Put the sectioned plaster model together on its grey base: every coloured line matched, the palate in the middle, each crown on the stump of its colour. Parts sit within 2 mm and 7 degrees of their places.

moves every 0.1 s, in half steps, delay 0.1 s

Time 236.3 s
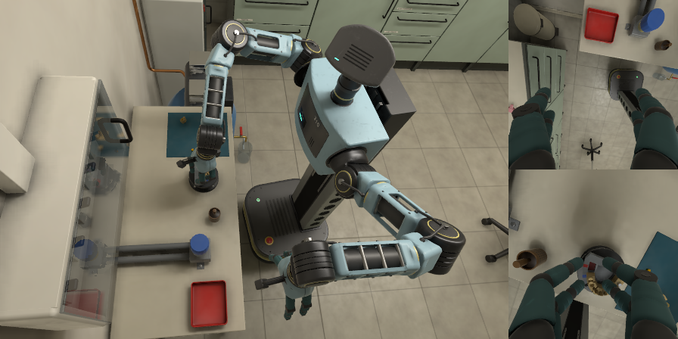C561 R483757379485599497453496588025t519479631i519520631m481521631r481479631e503677453 L543698281500600500476500597112t519566631i519434631m481434631r481566631e616662297

R476486573497572508500
R475490577499576508500
R475492579498580510500e509472532
R477496579501580508500
R477498577500580510500
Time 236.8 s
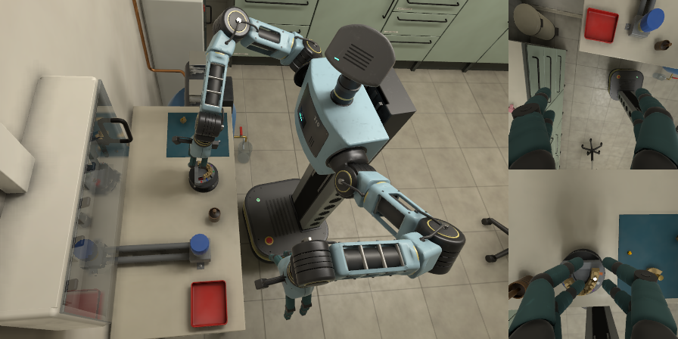C561 R479755393480598503498496600025t519479631i519520631m481521631r481479631e503672461 L543698281500600500476500597112t519566631i519434631m481434631r481566631e616662297

R479498578501580508500
R481500578503580509500
R481500578505582509500
R482502576505582509500
R482504576507582509500e495512521
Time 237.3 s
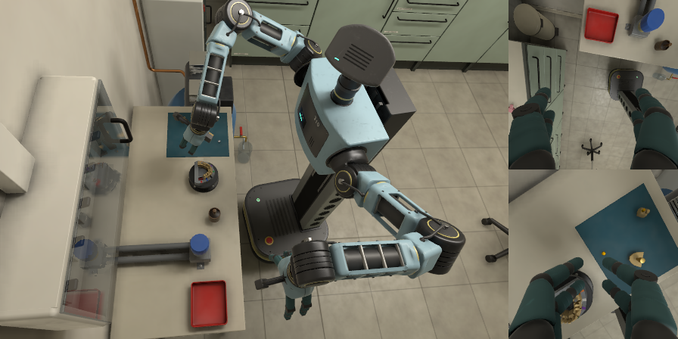C561 R474754408479597515550497587025t519479631i519520631m481521631r481479631e505669467 L543698281500600500476500597112t519566631i519434631m481434631r481566631e616662297

R482506574507580507500e492518523
R484508574507580507500e487532528
R484508572507580505500e488530524
R485508570509580506500e488536526
R485510570510580504500e488538524
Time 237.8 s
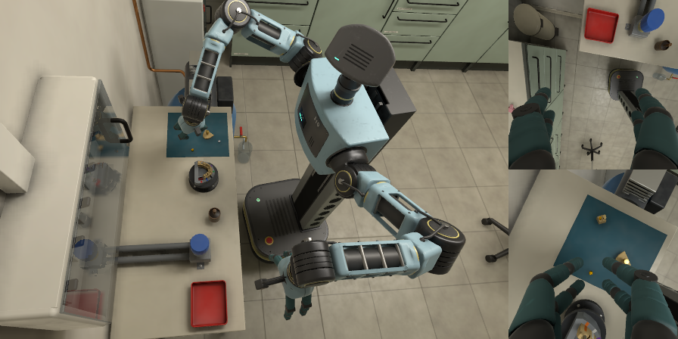C561 R471756422486595529588498548025t519479631i519520631m481521631r481479631e504672472 L543698281500600500476500597112t519566631i519434631m481434631r481566631e616662297

R485512568510580504500
R485514568510580502500
R483516568510580502500e491540521
R483518566510580500500e491542521
R483520566510580500500
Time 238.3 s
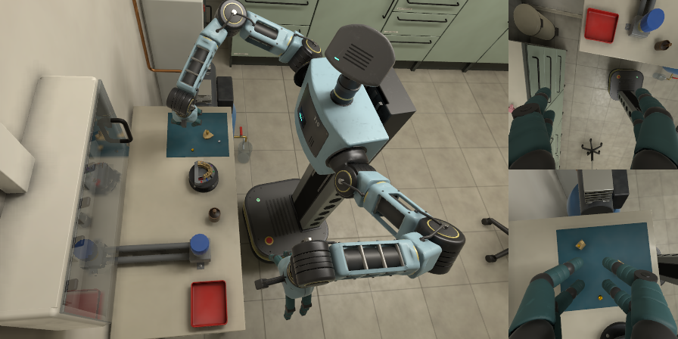C561 R468758435503593538600498495025t519479631i519520631m481521631r481479631e502678476 L543698281500600500476500597112t519566631i519434631m481434631r481566631e616662297

R484526564510578500500
R484530562511576498500
R485534554509568497500
R486538546507558497500
R491536533504540499500
